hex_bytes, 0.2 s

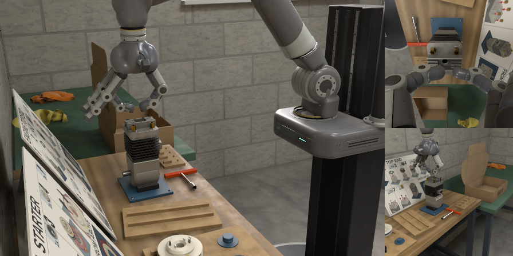R -146 292 991, -3 100 9, -94 0 -34, 12, tips 0 -19 158, 30 121 160, 0 16 160, -30 121 160. Base. Camera 1364, -1 33 95, 100 2 0

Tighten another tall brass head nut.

8938658598205F555FEBC8008008008008008008008008008007FF805800800800
